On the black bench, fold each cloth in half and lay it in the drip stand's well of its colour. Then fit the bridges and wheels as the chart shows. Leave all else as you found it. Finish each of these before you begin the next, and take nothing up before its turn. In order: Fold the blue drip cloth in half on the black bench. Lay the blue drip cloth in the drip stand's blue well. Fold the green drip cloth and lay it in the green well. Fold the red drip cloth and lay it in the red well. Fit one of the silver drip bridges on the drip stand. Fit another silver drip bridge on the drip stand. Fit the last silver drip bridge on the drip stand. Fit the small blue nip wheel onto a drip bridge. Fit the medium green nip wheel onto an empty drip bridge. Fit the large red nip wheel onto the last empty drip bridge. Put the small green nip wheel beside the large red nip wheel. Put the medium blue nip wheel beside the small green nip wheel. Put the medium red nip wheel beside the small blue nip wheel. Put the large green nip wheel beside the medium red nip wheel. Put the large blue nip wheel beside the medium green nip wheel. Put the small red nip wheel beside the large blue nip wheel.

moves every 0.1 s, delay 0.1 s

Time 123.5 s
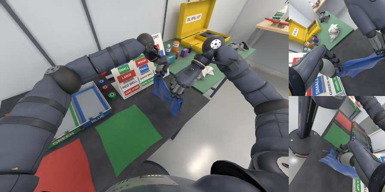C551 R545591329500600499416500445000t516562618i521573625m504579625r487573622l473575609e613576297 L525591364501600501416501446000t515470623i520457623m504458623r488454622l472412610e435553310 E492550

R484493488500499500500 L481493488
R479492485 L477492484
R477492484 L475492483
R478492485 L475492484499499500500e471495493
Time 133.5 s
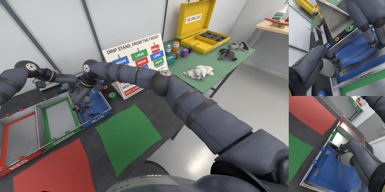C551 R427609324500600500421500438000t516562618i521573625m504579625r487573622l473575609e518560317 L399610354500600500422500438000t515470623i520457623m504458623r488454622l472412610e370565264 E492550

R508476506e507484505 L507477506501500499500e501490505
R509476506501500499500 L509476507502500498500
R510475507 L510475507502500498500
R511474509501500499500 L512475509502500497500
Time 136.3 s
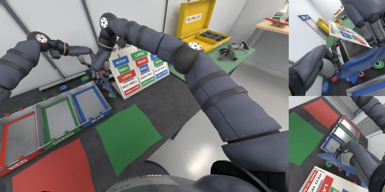C551 R456581347511599509422514439000t516562618i521573625m504579625r487573622l473575609e534542323 L428582377521596517424527441000t515470623i520457623m504458623r488454622l472412610e382560282 E492550

R500503501 L500503501
R499507502 L499507502
R498512503 L498512503
R498514503 L498514504
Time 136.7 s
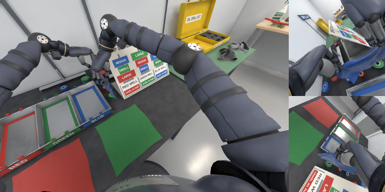C551 R455583347511599509422514439000t516562618i521573625m504579625r487573622l473575609e533544323 L428584378521596517424527441000t515470623i520457623m504458623r488454622l472412610e382561282 E492550

R498514502 L499514503
R499513501500500501500e501504501 L499513501
R498512500499500502500 L498511499499500501500
R497510498498500502500 L496510498498500503500
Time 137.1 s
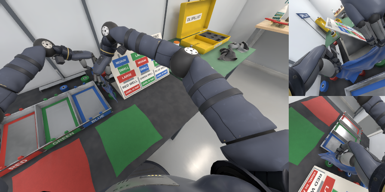C551 R454590348511599509422514439000t516562618i521573625m504579625r487573622l473575609e533547323 L427590379521596517424527441000t515470623i520457623m504458623r488454622l472412610e383564282 E492550

R493509495498500502500 L494509496497500504500
R490508494499500503500 L491508494497500503500
R489508492498500503500 L489507492497500503500
R488508491498500502500 L488508491497500504500
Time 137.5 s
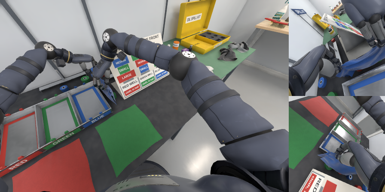C551 R451594346507600506422509438000t516562618i521573625m504579625r487573622l473575609e532550323 L423594377517598513423521440000t515470623i520457623m504458623r488454622l472412610e382564281 E492550

R487508492498500503500 L487507491498500504500
R487508492498500503500 L488508492498500503500
R489508492498500503500 L489508493497500503500
R491509493498500503500 L490509493496500504500
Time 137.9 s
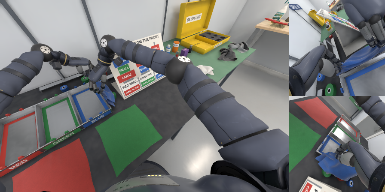C551 R445597342503600502422504438000t516562618i521573625m504579625r487573622l473575609e529554322 L418598373512599509422515439000t515470623i520457623m504458623r488454622l472412610e380564279 E492550

R492510494498500503500 L491509494496500505500
R492510494498500503500 L492509494497500505500
R491509493498500503500 L492509494497500504500
R491510493498500503500 L492510493496500504500
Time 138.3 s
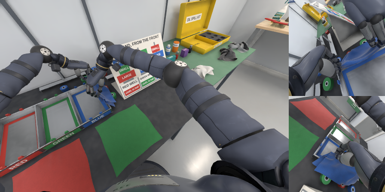C551 R441602339499600499422498438000t516562618i521573625m504579625r487573622l473575609e528558321 L414602370505600504422506438000t515470623i520457623m504458623r488454622l472412610e379564278 E492550

R492510493498500503500 L492510493496500504500
R492510493497500503500 L492509493497500505500
R492509493497500503500e497506498 L492509493497500505500
R492509493498500503500 L492509493497500504500
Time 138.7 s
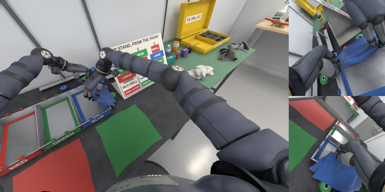C551 R437606336494600495422493438000t516562618i521573625m504579625r487573622l473575609e526561320 L410607367498600499421498438000t515470623i520457623m504458623r488454622l472412610e378564277 E492550

R492509492498500503500 L492509493496500504500
R492510491497500503500 L493509492496500505500e498496498
R492509492497500504500 L493508492497500505500
R493508492497500504500 L493507491497500504500
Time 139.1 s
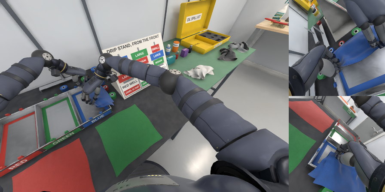C551 R434609333490599492422488438000t516562618i521573625m504579625r487573622l473575609e525564320 L406610364492600494422490438000t515470623i520457623m504458623r488454622l472412610e378563277 E492550

R493508491497500504500 L493508491496500504500
R493509490498500504500e501506499 L493508491496500505500
R493508490498500504500e501502500 L493508491496500505500
R493508491497500504500e499503499 L493508491496500505500
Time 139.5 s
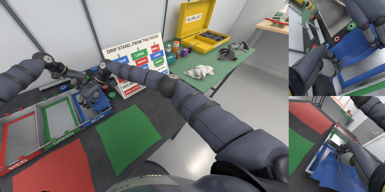C551 R430614328484598488423480439000t516562618i521573625m504579625r487573622l473575609e525568319 L403614359485598488423480439000t515470623i520457623m504458623r488454622l472412610e377562275 E492550

R493509491497500504500e496509498 L493508491497500504500
R493509492497500503500 L493508491497500504500
R493508493497500503500 L493508492497500504500
R494507493498500503500 L494507494498500503500
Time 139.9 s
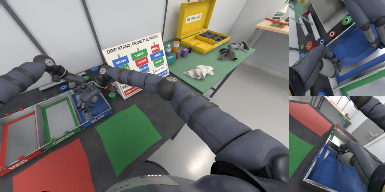C551 R427618325479596483425473440000t516562618i521573625m504579625r487573622l473575609e524572317 L399618355478596483425472440000t515470623i520457623m504458623r488454622l472412610e376563274 E492550

R496505495498500502500 L496505495498500502500
R497503497499500502500 L498503496
R499502498 L499502498
hold
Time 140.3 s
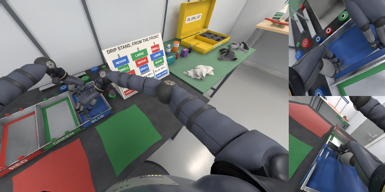C551 R424620323476595481426469441000t516562618i521573625m504579625r487573622l473575609e523575316 L397620353476595481425469441000t515470623i520457623m504458623r488454622l472412610e375563273 E492550

hold
hold
R499500500
R499501499 L499501499
R498502498 L498502498
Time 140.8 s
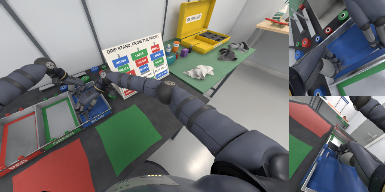C551 R424620323476595481426469441000t516562618i521573625m504579625r487573622l473575609e523575316 L397620353476595481425469441000t515470623i520457623m504458623r488454622l472412610e375563273 E492550

R497503498 L497503497
R497503497 L497503498
R497503497 L497503498
R497503497 L498502498
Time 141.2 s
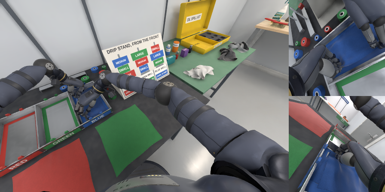C551 R423621322476595481426469441000t516562618i521573625m504579625r487573622l473575609e522575316 L396621352476595481425469441000t515470623i520457623m504458623r488454622l472412610e375564272 E492550

R498502498 L498501498
R499501499 L499501499
hold
hold
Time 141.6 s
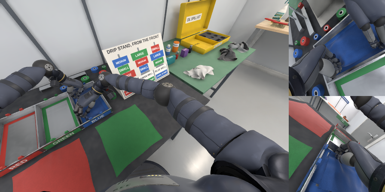C551 R422622321476595481426469441000t516562618i521573625m504579625r487573622l473575609e521576315 L395622352476595481425469441000t515470623i520457623m504458623r488454622l472412610e374564272 E492550

hold
R500499500t500498501i499489498m500499500 L500499499t502490497i500503499m500497500r499496500l500502500
R500498500t499478505i500495499m500497500 Lt501496499i501488503m500486502r499491501l500509501
Rt499465506i500499500m500495501l500501500 L500498500t500502501i500482503m500480503r499483500l501514500
Rt500462504i500503500 Lt500505502i500479502m500480502r499484500l502513499
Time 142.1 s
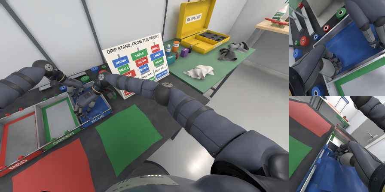C551 R422622321476595481426469441012t515546623i521569625m504576625r487573622l473575609e521576315 L395622351476595481425469441005t515468623i521449626m504447625r487446622l472422612e374564271 E492550

R501499500 Lr500491500l502512498
R501499500t500484500i500502500 L500499500i500490499m500494500r500495500l500502499
R501500500t500489501 L500499500i500493499m500497500r501497500l499502499
R500500501t500491501 L500499500i500495500l499500499
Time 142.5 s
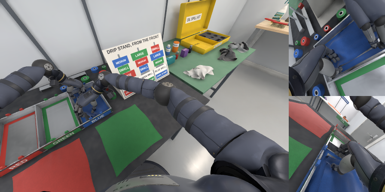C551 R422621321475595481426469441036t515523623i521573625m504574626r487573622l473576609e521575316 L395621351476595481425469441024t515473625i521434625m504434625r487435622l473430610e374563272 E492550

R500500501t500492501 Lt500499500i500496500
Rt499493501 L500499501r500499500
Rt499494501 L500498501
R501501501 Li500501500
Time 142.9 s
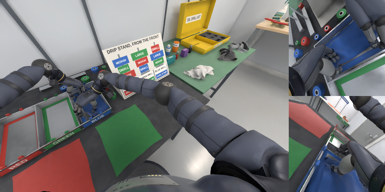C551 R422620321476595481426469441039t515519624i521573625m504574626r487573622l473576609e521575316 L395620352476595481425469441026t515473625i521431625m504433625r487433622l472431609e374563272 E492550

Li500503501
hold
Rt500497500 Li500502500
R501501501
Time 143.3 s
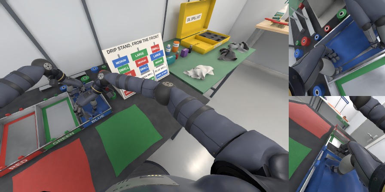C551 R422620321476595481426469441040t515518625i521573625m504574626r487573622l473576609e521575316 L395620352476595481425469441024t515473625i521433626m504433625r487433622l472431609e374563272 E492550

R501496501 L501495500
R500490500t499498500 L501489500
R500482500t500502500 L501482500
R501478500t500504500 L501478500
